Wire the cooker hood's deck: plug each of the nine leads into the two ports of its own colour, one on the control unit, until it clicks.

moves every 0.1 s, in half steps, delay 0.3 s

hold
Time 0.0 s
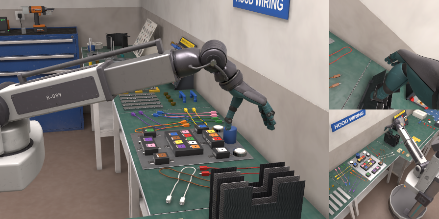C520 R562608518500600500599500516093t515490622i521603619m504605623r487605619l472601598e511564513

R502500500
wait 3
Ri499500500m500493501r500498501
Ri497500500m500469498r500479503l500492504
Ri495500500m501450485r500454495l502470507
Rm502447472r503436471l507443493
Ri497500500m502465472r504451462l509443472
Rr503476469l509465470
Rm501494492r501492481l504487477
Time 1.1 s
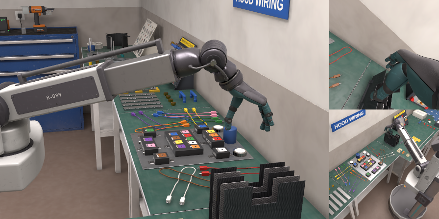C520 R562608518500600500599500516079t515490622i517603619m505564616r487570620l472581605e511564513

Rm500496492
R498502502t500502500i500498501m500497494r500498494l501499495
R493508516t500506500i500495502
R485514535504502502500t500509500i500492502
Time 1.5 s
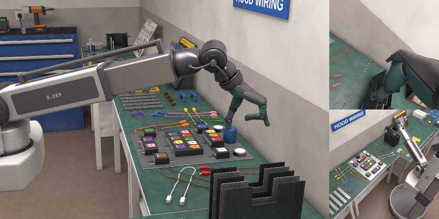C520 R562608518500600500599500516066t515490622i515603619m506539593r491533584l481534576e511564513

R478518551516506503500t500510500i500491502
R472522563526510503500t500510500i500491502
R467526573532512503500t500511500
R463528580536512503500t500511500i500495501
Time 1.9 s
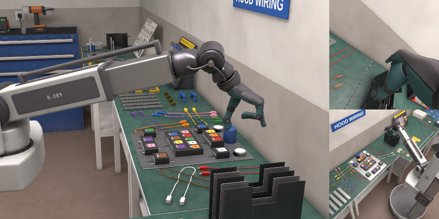C520 R559610523499600502599500515054t515497622i515597621m506536587r491531578l481533571e508567518

R463528582538512502500t500509500i500493501
R463530582538514502500t500506500i500491501
R461532580538514500500t500504500i500490501
R463532578538514500500t500504500i500489500
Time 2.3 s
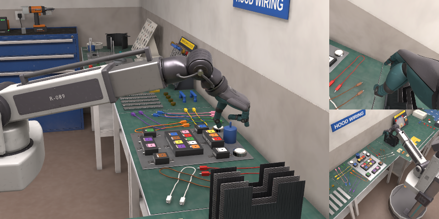C520 R552616540499596526600500506037t515510622i516588622m506536587r491531578l481533571e499575524

R465536571538514498500t500504500i500490500
R470540559534512499500t500506500i499494500
R480544541524508499500t500507500i499495500
R491542524512504500500t500507500
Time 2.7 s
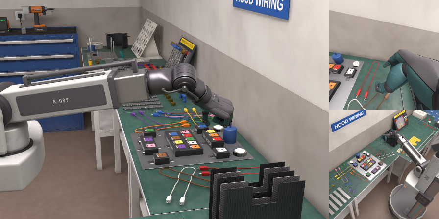C520 R544622558502585552600500495024t515517622i516575623m506536587r491531578l481533571e488586531

R498526510t500503499i501492499
Rt501514495i503482496m500499496r501499496l502499497
R500500498500500500500t500502500i500501500m500500499r500500499l501500500
Rm500500501
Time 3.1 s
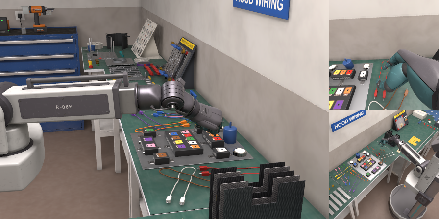C520 R540630566506577564600500490015t515523622i515570623m506536587r491531578l481533571e483595534

Rt499495502r500500501
hold
hold
hold
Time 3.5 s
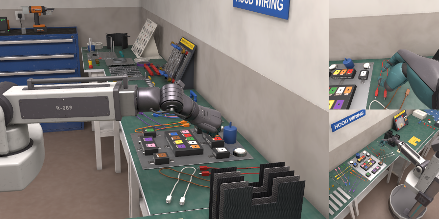C520 R539631567506577564599500490009t515528622i515567623m506536586r491531578l482532570e483596534

hold
hold
R504500500
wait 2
R502500498500502500500
R500492494500512500500
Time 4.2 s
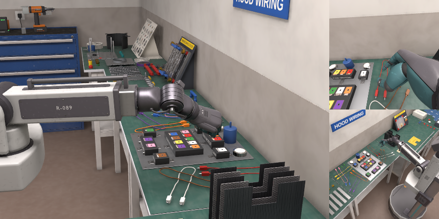C520 R540631567506577564600500490011t515526622i515568623m506536587r492531578l482532570e483596534

R502486492500526500500
R510496490500542500500
R520512489500554500500
R522520491500558500500
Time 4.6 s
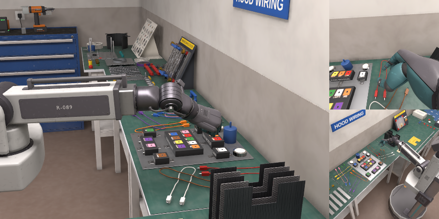C520 R540630566510577563599500484011t515526622i515568623m506536587r492531578l482532570e482595535

R520524491500558500500
R514526491500558500500
R504530490500558500500
R489532486498558500500
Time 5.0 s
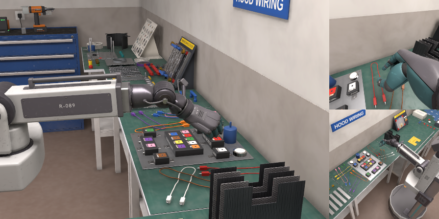C520 R544633563536577553583501444011t515526622i515568623m506536587r492531578l482532570e477597546

R479532483498560500500
R475532479498560500500
R477534479500560500500
R487536480500560500500
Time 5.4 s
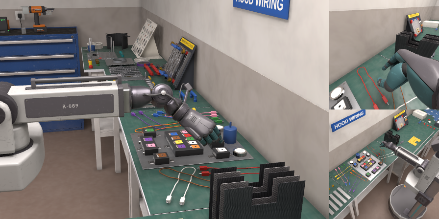C520 R543639560555577534552500415011t515526622i515568623m506536587r492531578l482532570e474602559

R497538484500560502500
R501538486498560502500
R503538486498558502500
R503540484500558502500
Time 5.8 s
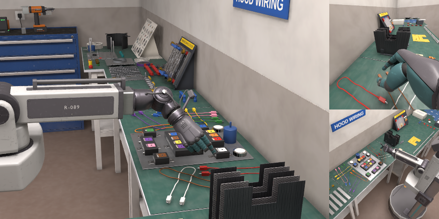C520 R540646555565576508511501401011t515526622i515568623m506536587r492531578l482532570e478608570

R503544484500558502500
R503544484500548502500
R503544484500536502500
R501538486500520502500
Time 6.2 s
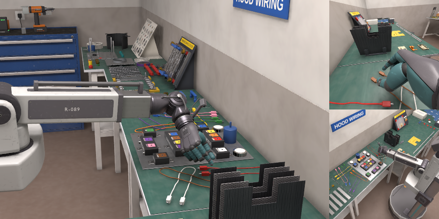C520 R540654551562576480470500405011t515526622i515568623m506536587r492531578l482532570e492615579

R502528488
R502516492
hold
hold
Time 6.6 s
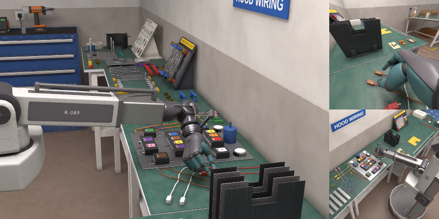C520 R540662548558576470454500411011t515526622i515568623m506536587r492531578l482532570e499621580

hold
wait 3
R508512488t500501500
R515524477500502500500t501507498i501494499m500500499r500500499l501500499
R515528475t500502500i500499500m500501500r499500500l500500501
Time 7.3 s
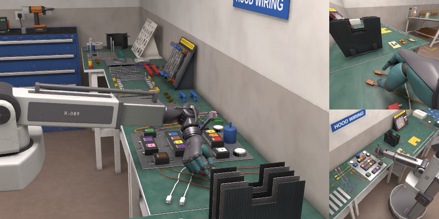C520 R541662548557576470454500411011t515526622i515568623m506536587r492531578l482532570e499622579

R509526480t500504499i500497499m500500499r500500499l501500500
R503522484t501511497i502490498m500499497r500499497l501500498
R501518486t502520493i503480495m500498496r500499496l502499496
R500514490t502518493i503481495m500498496r500499496
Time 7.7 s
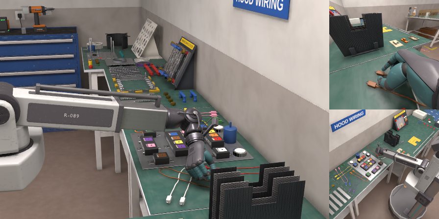C520 R543668543557576470454500411006t515530621i515566623m506537586r491531578l481532570e501626576

R502512492t499488504i498511502m500501503r500501502l500501502
R502514494t497484504i497518503l500501502
Rt496483504i496521503l500501502
Rt497490502i496521502l500500502
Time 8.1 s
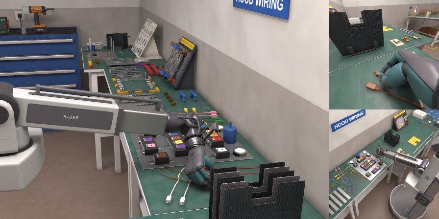C520 R543669541558576470454500411000t518540618i518552620m506535583r492530575l482531567e501628574

Rt499500500i499506500
Rt499502500i500498500
R502502500t499507500
R502500500t499506500i500496500
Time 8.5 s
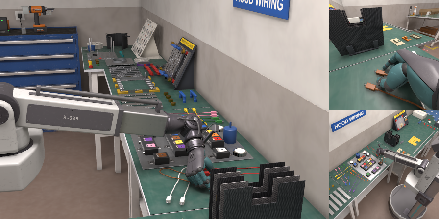C520 R543671541557576470454500411014t516526622i514574623m506536587r491532578l482532570e501629574

R502500500i501495500
R502500500t499504500i501495500
Rt499504500i500495500
Rt499504500i500495500
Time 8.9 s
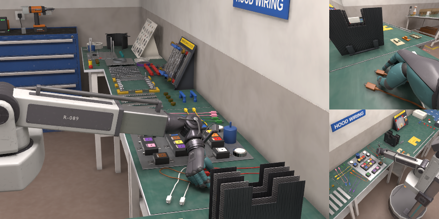C520 R543671541557576470454500411006t516532622i515568623m506536587r491532578l482532570e501629574

Rt499504500i500495499
Rt500504500i501495499
Rt499502500i500499500
Rt500506497i501495499m500499499r500499499
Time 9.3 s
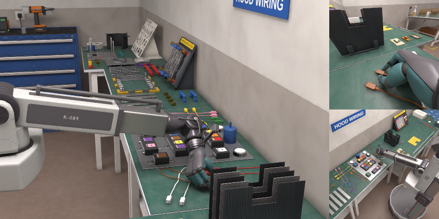C520 R543671541557576470454500411000t516535622i516562622m506536587r491532578l482532570e501629574

Rt501512495i502489498m500498496r500499496l501500497
Rt500508496i501491498m500498496l502499496
Rt501506498i501493499m500498496r500499496
R500496500m500498496r500499496l502499496
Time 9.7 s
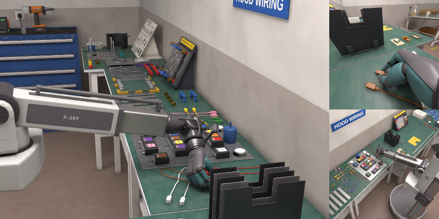C520 R543671541557576470454500411000t515537622i516561622m506535586r492531577l482532569e501629574

R500484502m500498496r500499496l501499496
R496470504502498502500m500499496r500499496
R490462512506490512500i500495499m501499496r500499496l501500497
R483458521509478522500m501499496r500499496
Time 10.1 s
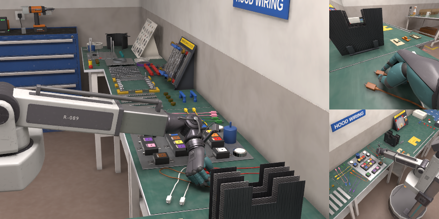C520 R543669541557576470454500411000t515536622i516560622m506533580r492530573l483530564e501628574

R477462527511470530500
R475468529511468534500m500500497r500500496l500501499
R475474533509468534500
R473478535507466534500
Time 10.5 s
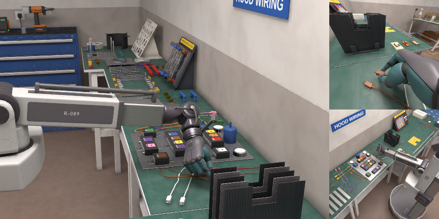C520 R539661546549585482466500406000t516536622i516560622m507532576r492529569l484530560e497617574

R473480537505466536500
R472480539505468536500
R472484541501466536500m500501499r500500497
R472484543499466536500
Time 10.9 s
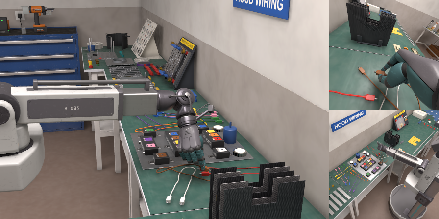C520 R532656554528596497490499400000t516536622i516560622m507532574r492529567l483531559e494608575

R472486543497468536500l501500500
R470486545495468534500
R470486545493466534500
R470488545491466534500
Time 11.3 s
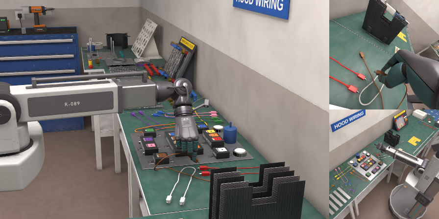C520 R524653564502600500515500401000t516536622i516560622m507533573r492529566l483531559e492602581

R472490545487468535500
R472490545485468533500
R470492545485468533500
R470494545483468531500
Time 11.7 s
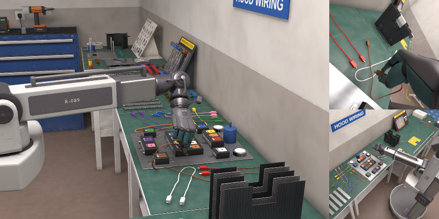C520 R517650574478597490539499408000t516536622i516560622m507533573r492529566l483531558e491600591

R472496545481466529500
R472498543479466529500
R472502541477468527500
R474506539477468525500
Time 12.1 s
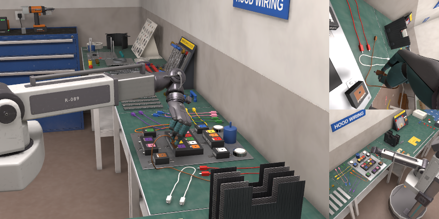C520 R509648583462587470561499421000t516536622i516560622m507533573r492529566l483531558e488602604

R475514533479472521500
R481522527483478517500
R489526516490488510500
R496524508
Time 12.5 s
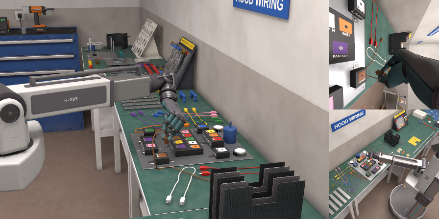C520 R503649591457573446578499437000t516536622i516560622m507533573r492529566l483531558e482608617

R500514500
hold
hold
hold
